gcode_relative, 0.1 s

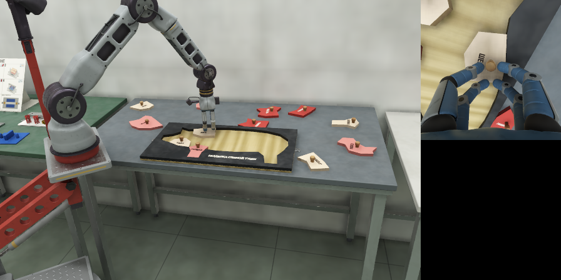R 832 72 41, 1 1 -100, 36 93 1, 22, tips 18 -19 146, 18 20 146, -18 11 147, -18 -11 147. Base. Camera 245 -1328 739, 35 82 -45, 91 -42 -6

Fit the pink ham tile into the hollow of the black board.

G91 G1 X0.0 Y0.0 Z4.0 A0.0 B0.0 C0.0 S30.3
M100 (thumb) 0.0 -3.1 0.0
M100 (index) 0.0 3.2 -0.1
M100 (middle) 0.0 3.1 -0.1
M100 (ring) 0.0 -3.1 -0.1
